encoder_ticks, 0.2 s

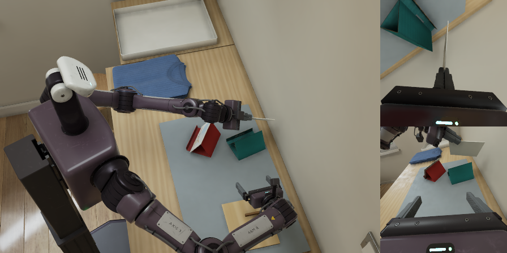R joints 46 67 -57 75 -58 48 -149, 523 -294 153, 20 88 -44, 95 -28 -14, 110. L joints 47 6 -56 80 -7 -67 11, 673 -73 199, 78 -11 -61, 54 61 58, 1. Torso joints 763. Base. Camera -68 -856 1544, 31 52 -79, 83 -56 -4
2576,2810,1396,2902,1394,2598,348,110,2586,2115,1405,2961,1971,1282,2172,1,763,0,0,2048

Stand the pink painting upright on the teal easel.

2565,2814,1405,2910,1407,2594,356,110,2616,2107,1281,2940,2112,1243,2246,0,763,0,0,2048
